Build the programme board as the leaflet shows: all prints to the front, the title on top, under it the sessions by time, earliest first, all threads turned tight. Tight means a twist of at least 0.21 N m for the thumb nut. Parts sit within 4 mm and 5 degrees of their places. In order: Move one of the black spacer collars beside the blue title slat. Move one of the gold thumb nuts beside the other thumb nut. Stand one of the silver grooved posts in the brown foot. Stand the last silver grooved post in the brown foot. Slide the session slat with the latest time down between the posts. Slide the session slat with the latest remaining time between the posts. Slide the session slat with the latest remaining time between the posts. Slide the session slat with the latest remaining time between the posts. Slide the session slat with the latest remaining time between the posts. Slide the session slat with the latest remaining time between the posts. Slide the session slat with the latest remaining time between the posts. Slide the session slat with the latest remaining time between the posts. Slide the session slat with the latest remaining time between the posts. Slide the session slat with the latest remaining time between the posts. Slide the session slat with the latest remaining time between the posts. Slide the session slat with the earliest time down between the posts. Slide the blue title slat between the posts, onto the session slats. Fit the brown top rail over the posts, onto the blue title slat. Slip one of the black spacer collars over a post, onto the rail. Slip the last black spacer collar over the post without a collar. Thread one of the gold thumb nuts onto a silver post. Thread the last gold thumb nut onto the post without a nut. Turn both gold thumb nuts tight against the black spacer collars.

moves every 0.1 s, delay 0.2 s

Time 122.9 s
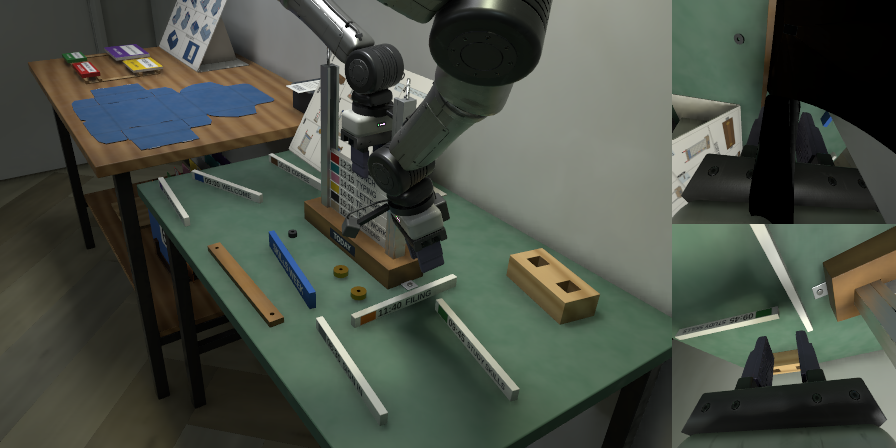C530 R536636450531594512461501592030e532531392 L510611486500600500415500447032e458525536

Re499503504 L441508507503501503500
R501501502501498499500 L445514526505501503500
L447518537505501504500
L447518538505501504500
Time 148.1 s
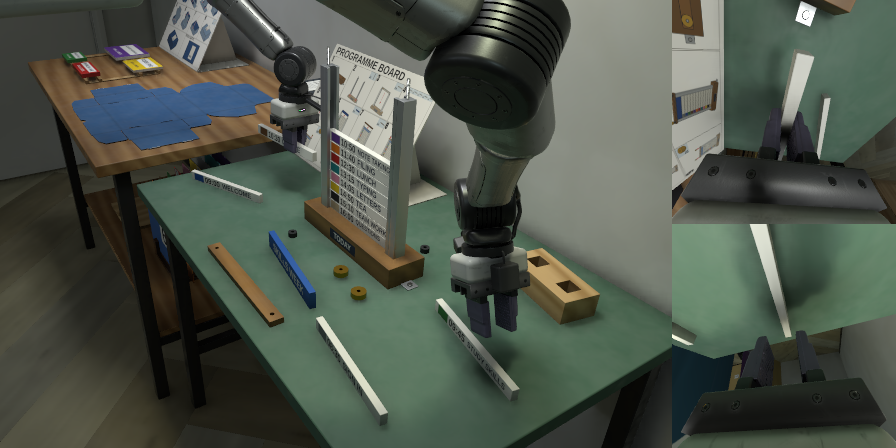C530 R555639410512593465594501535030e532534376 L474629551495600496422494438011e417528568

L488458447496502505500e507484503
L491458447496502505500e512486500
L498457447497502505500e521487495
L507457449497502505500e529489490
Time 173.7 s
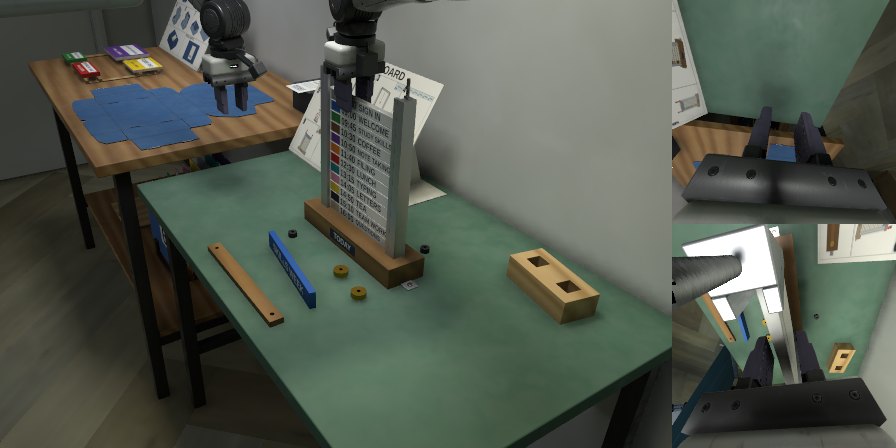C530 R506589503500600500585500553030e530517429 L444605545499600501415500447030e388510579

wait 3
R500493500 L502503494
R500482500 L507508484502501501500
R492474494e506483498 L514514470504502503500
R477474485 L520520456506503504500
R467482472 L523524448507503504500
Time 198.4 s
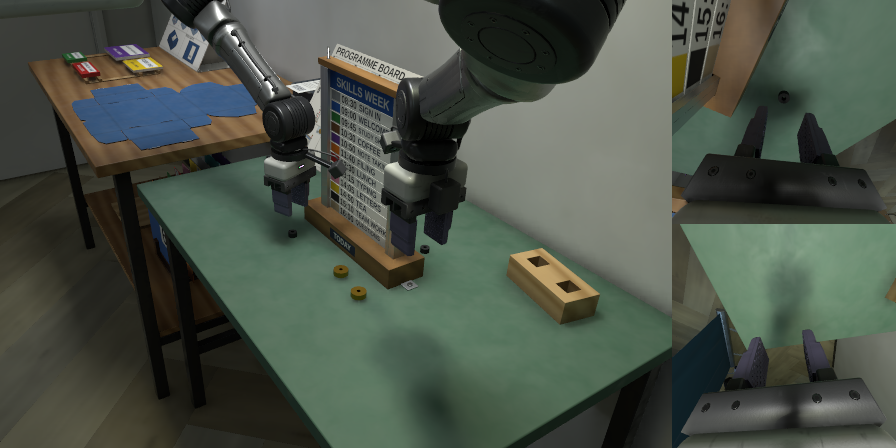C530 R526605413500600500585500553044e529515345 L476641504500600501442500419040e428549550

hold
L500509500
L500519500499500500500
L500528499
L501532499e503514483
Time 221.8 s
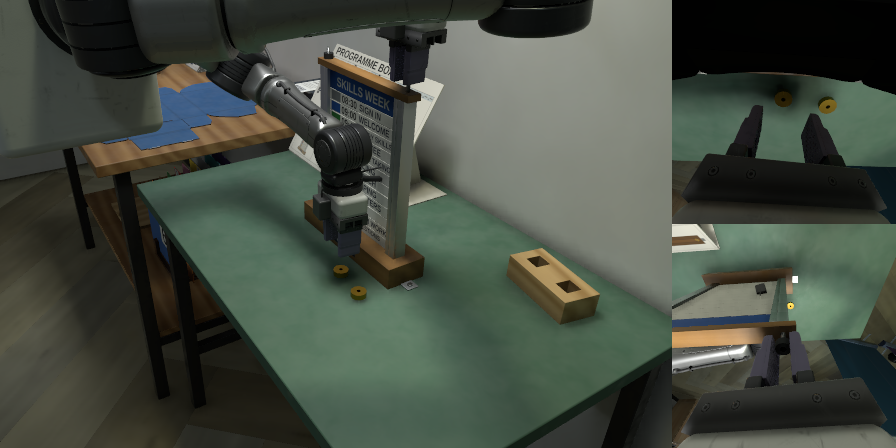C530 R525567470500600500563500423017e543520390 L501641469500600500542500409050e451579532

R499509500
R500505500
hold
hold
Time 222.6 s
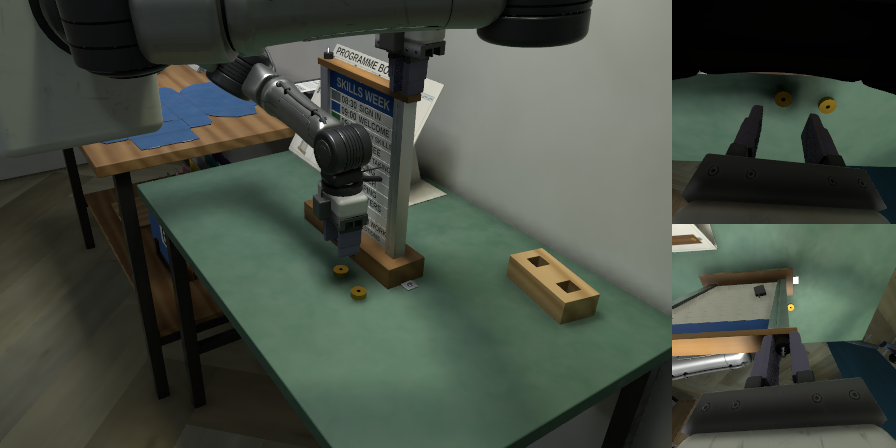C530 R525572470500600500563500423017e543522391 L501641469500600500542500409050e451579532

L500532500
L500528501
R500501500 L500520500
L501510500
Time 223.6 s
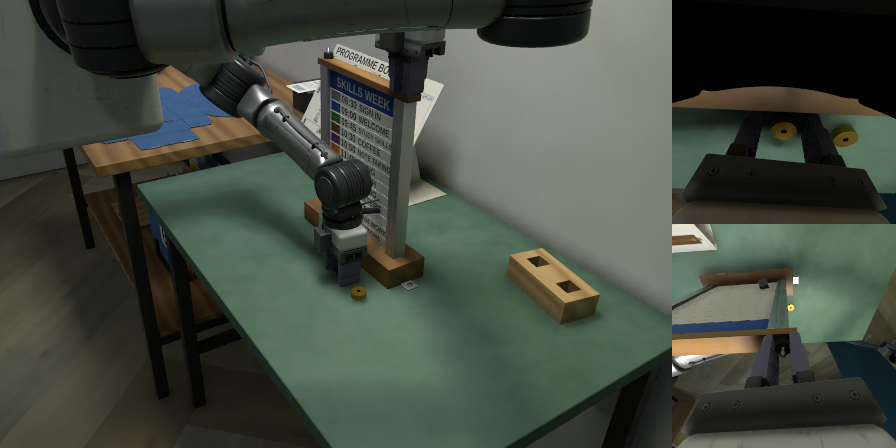C530 R525572470500600500563500423017e543522391 L501657470500600500542500409050e448586527

hold
L499500500500500500460
L499500500
hold
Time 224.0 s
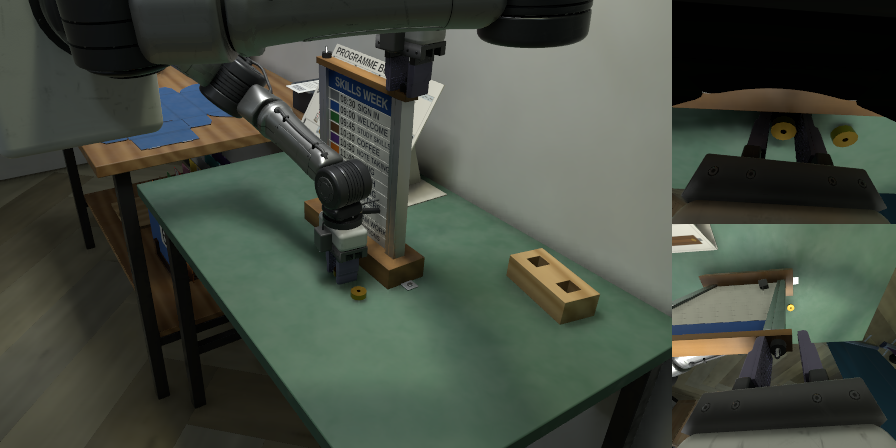C530 R525572470500600500563500422043e543522390 L501657470500600500542500409028e448586527

hold
R500494500 L500494500
R499482500 L500483500e504491507
R495480494500493500500 L498469504500497500500e503486515
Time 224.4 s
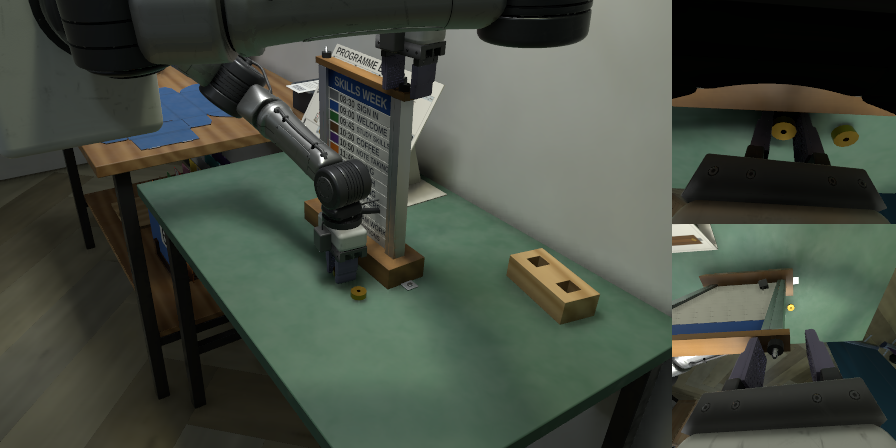C530 R525571470500600500563500423050e543522390 L501656470500600500542500409027e448586527

R486490483500481500500e499492486 L494457510500493500500e499483523
R477509472500468500500e500503477 L487451516500489501500
R471526466500458500500e500514474 L482448521500485501500
R472540469500452501500e500521477 L479447525500483501500
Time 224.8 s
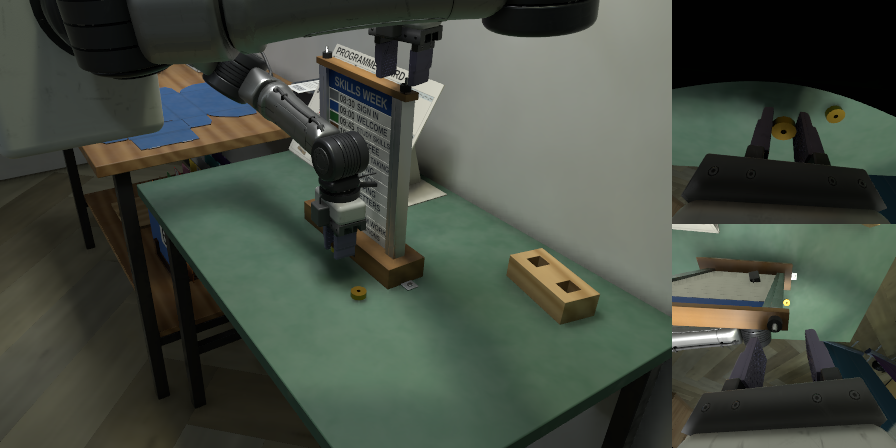C530 R521566465500600500576500435050e543519388 L499643472501600500548500412027e449581533

R479550477499451501500 L479447527500482500500
R487556487500451500500 L480447527500482500500
R493562495500452500500 L480448526500482501500
R496564499500452500500 L480447526500481501500
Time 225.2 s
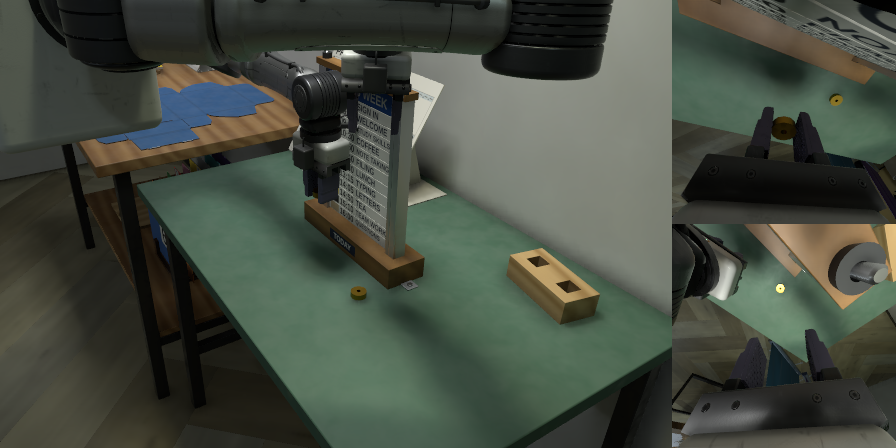C530 R511584454500600500600500499050e543527379 L491620482501600500568499426027e443573547

R497565500500452500500e499528511 L480447527500481501500e486477527
R498564501500452500500 L480447526500482501500e489463529
R498564501500452500500 L480447526500482501500e488452529
R498560501500455500500 L484446527500480500500e485448527
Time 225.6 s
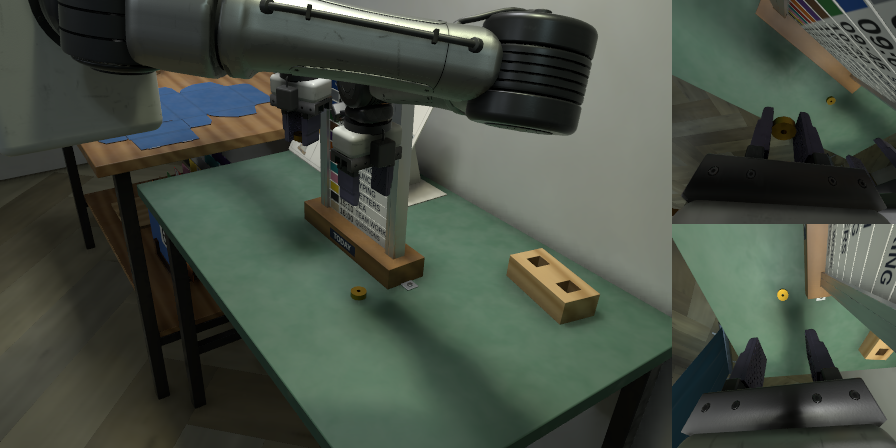C530 R509612453500600500577500564050e542540381 L482598493500600500585500447027e436565558

R498553500501460500500 L490447529500478500500e483454522
R498541500501469500500 L503449531500475501500e486452517
R500528500500479499500 L519454531500472501500e493458510
R501517500500488499500 L532461531500471500500e500470503
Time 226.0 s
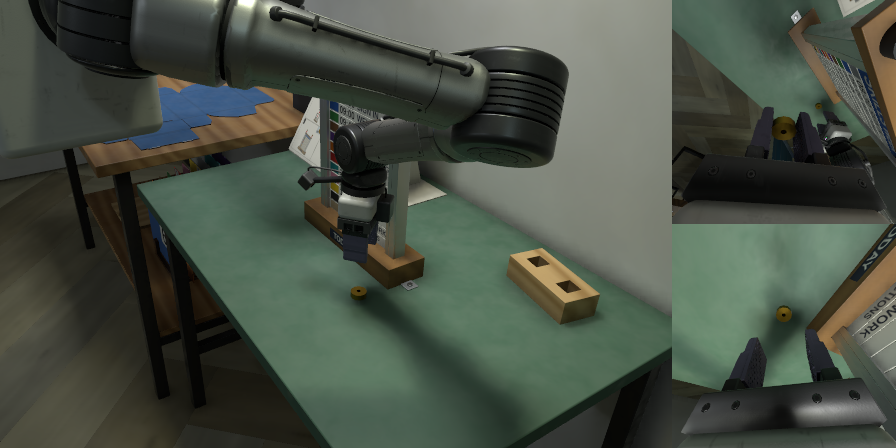C530 R508636453499600500525500597050e540550388 L476576505501600500597500474027e429545569

R501506500500495500500 L537467528500473500500e506471499
R500501499 L534479523500479500500e507474497
R500500500500500500500 L525494517500488500500e507487496
L514503510501495499500e502497499
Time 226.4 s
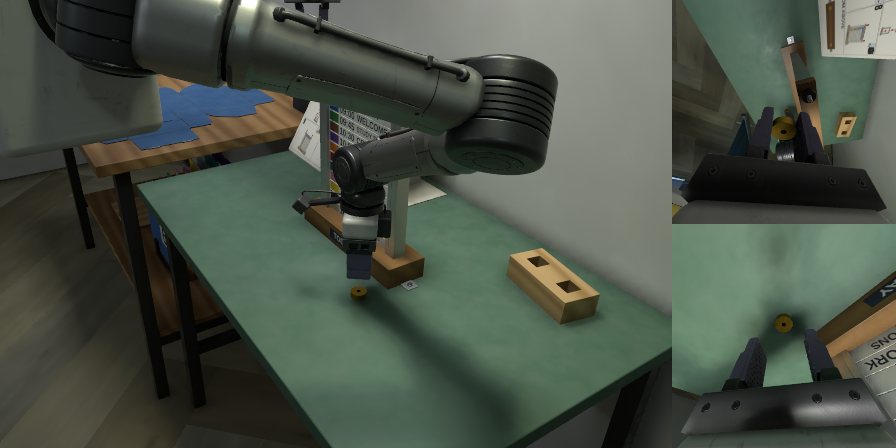C530 R508642453500600500509500600050e539553391 L489560517499600500599501514027e429530571

L506505504
hold
R500499500 L500499500500500500500
hold
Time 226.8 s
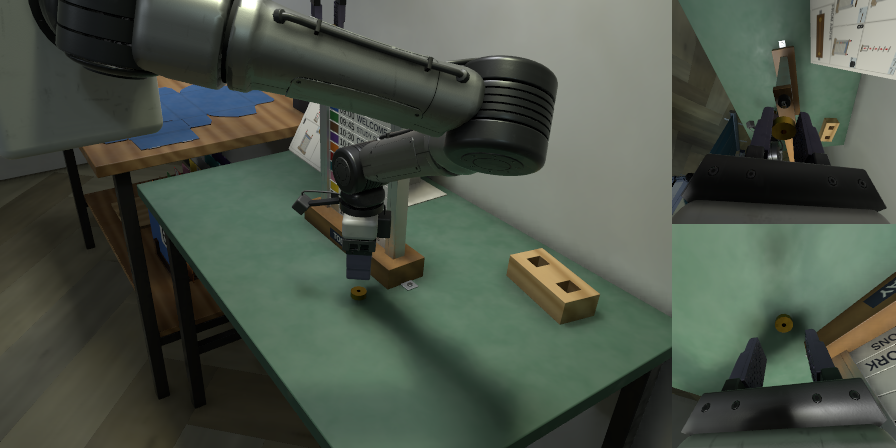C530 R508642453500600500509500600050e540554391 L494560521500600500598500521027e430527570

L500500500
hold
hold
hold
L499506502
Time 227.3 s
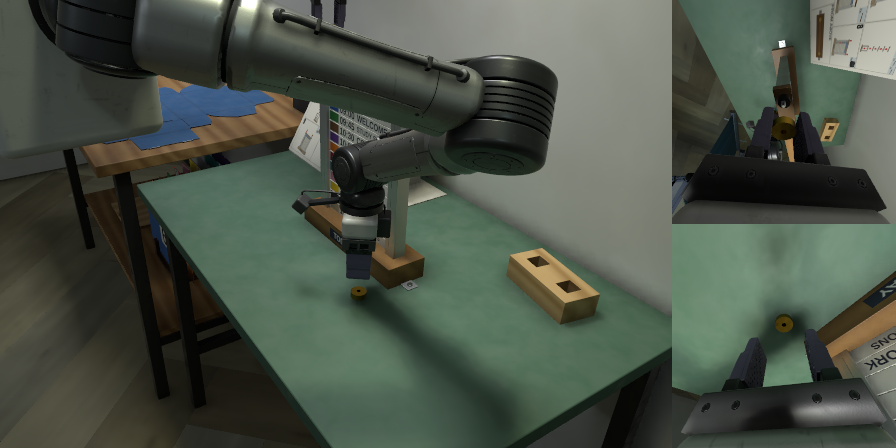C530 R508642453500600500510500600050e540554391 L494560521500600500598500521027e430527570

L498512504
L498513504499500500500
L499511503
L500509502
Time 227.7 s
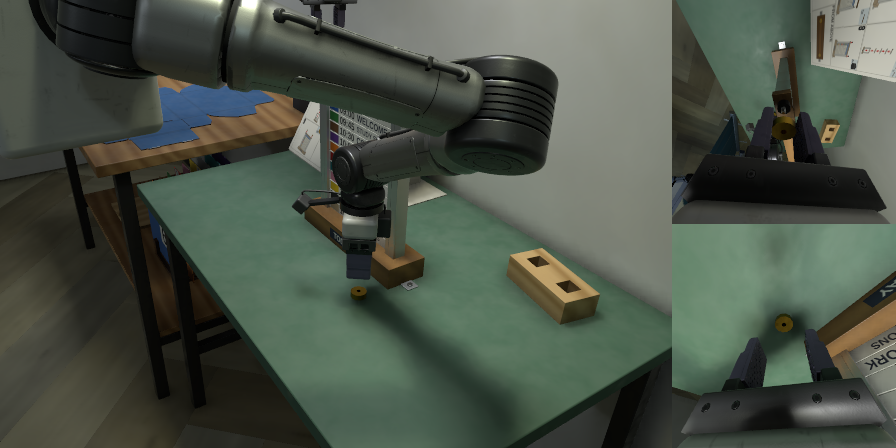C530 R508642453500600500510500600050e540554391 L494563522500600500598500521027e430528571

L500506500
L500503500
L500501500
hold
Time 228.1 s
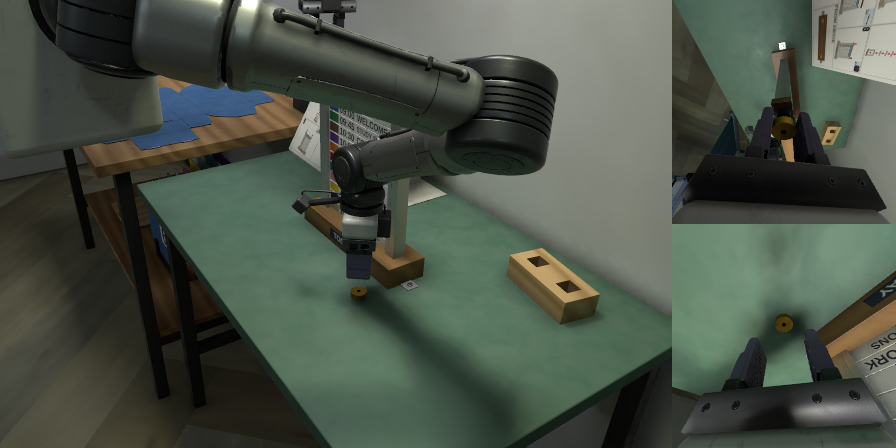C530 R508642453500600500510500600050e540554391 L494567522500600499598500521027e428531571

hold
L500502500
L500505500
hold
hold
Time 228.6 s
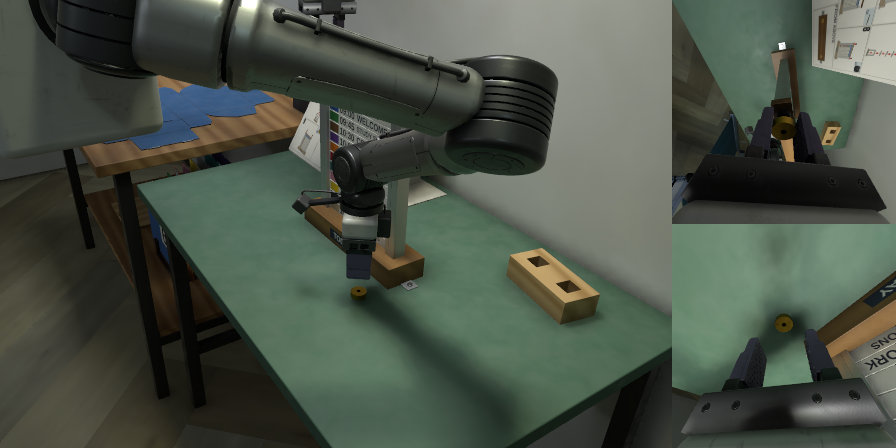C530 R508642453500600500510500600050e540554391 L494568523500600499598500521027e428531571

hold
R500509500
R500518500
R499527499
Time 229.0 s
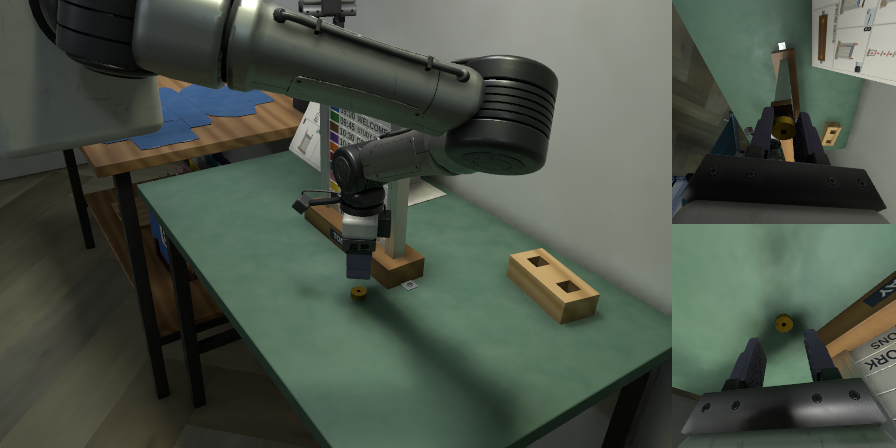C530 R508642453500600500510500600050e540554391 L494568523500600499598500521027e428531571

R500531500
R500528500
R500519500 L500501500
R500509500
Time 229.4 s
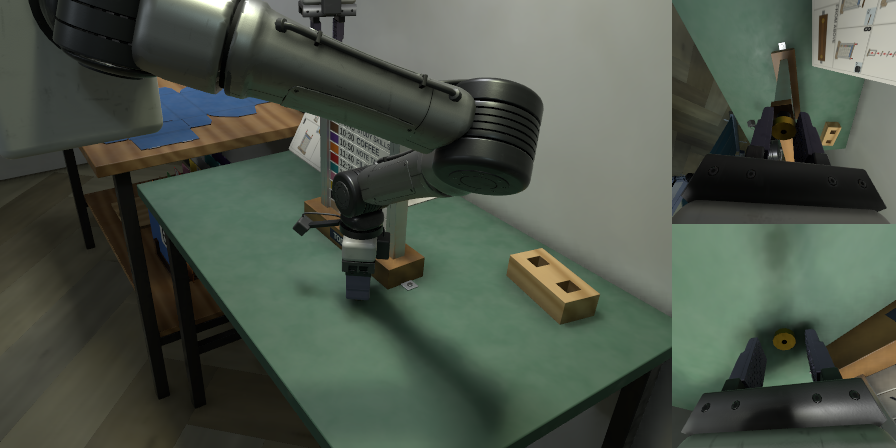C530 R508655453500600499509501600050e537562393 L494568523500600499598500521027e428531571

hold
R501500500
hold
R500500500500500500460
R500500500500500500460
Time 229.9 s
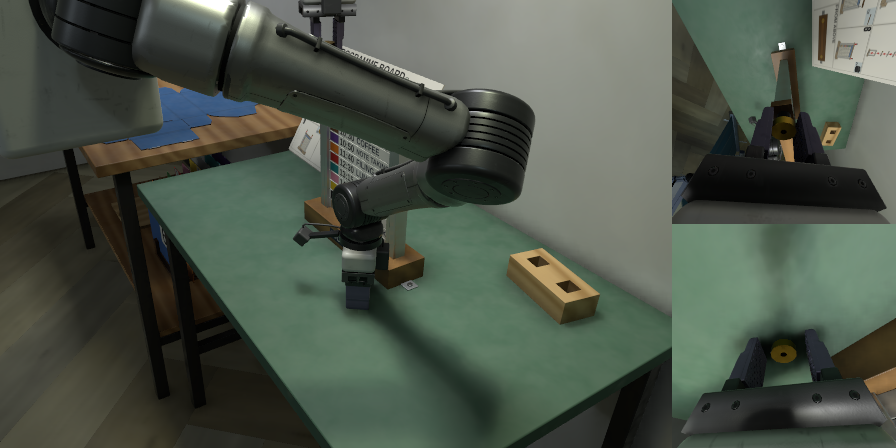C530 R509657453500600500509500600050e536563393 L494568523500600499598500521027e428531571

R500500500500500500460
R500500500500500500460
R500500500500500500465
hold
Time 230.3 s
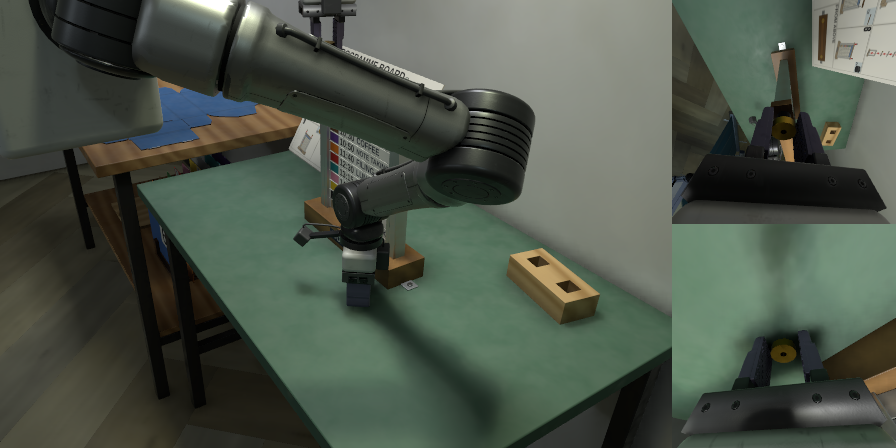C530 R509657453500600500509500600031e536563393 L494568523500600499598500521027e428531571

R500498500
R500489500
R500477499500499500500
R502463498500495500500
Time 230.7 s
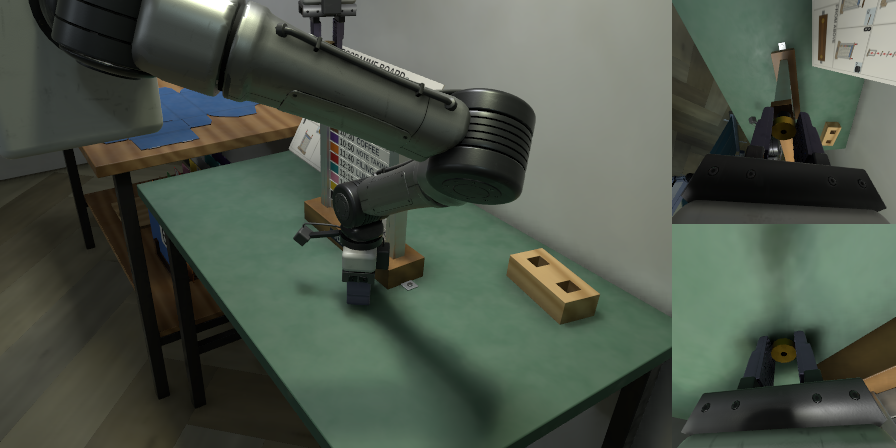C530 R508655453500600500509500600027e537562393 L494568523500600499598500521027e428531571

R504452497500489500500e511465491
R506444496500483500500e511457492
R507442495500479500500
R507441494499476501500
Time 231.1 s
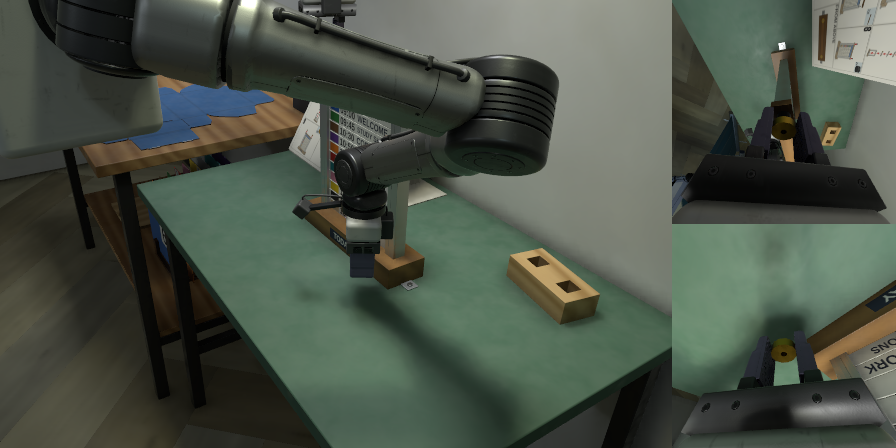C530 R510636452501600500495500600027e541549389 L494568523500600499598500521027e428531571

R507441494499476501500
R508440494500476500500
R508440495500476500500
R508440497499475500500e497458487
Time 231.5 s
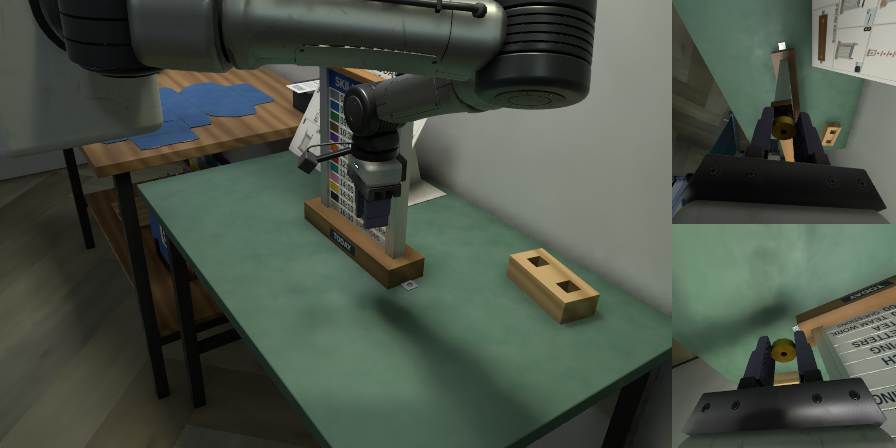C530 R513614450500600500465500594027e543534384 L494568523500600499598500521027e428531571

R509441502499475500500e496459490
R510442510500474500500e495464497
R511444518500474501500e495468506
R511447527500475500500
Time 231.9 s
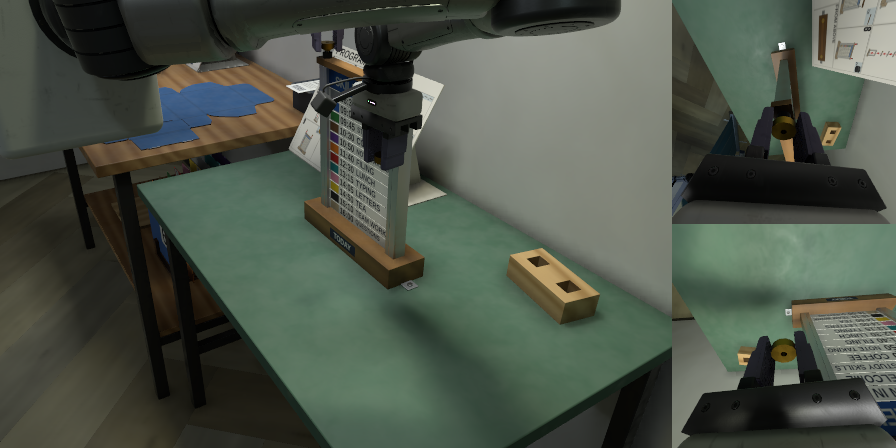C530 R517586451501600500430500572027e541513377 L494568523500600499598500521027e428531571

R511450532500476500500
R511456534500477500500
R511462532500480500500
R512479524500487500500
